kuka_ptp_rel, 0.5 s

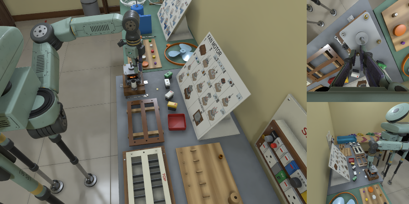R joints -98 112 79 103 66 95 -155, 574 315 131, 0 0 -100, 55 84 0, 11. Torso joints 554. Base. Camera 571 -477 770, 6 66 -75, 99 -14 -4

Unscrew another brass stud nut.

PTP_REL {A1 0.77, A2 -2.76, A3 -1.84, A4 -0.44, A5 2.12, A6 2.52, A7 15.68}
GRIP(14.2)
